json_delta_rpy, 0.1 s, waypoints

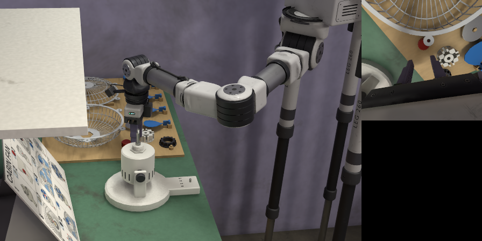R 658 -199 51, 0 0 -100, -64 -77 0, 42. Base. Camera 1358 1205 930, -46 -76 -46, -87 50 4

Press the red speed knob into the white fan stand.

{"arm": {"position": {"x": 9.3, "y": -14.8, "z": 1.2}, "rotation": {"roll": 0.0, "pitch": 0.1, "yaw": -15.5}}, "base": {"forward": -0.2, "left": 0.3, "turn_left": 0.0}}
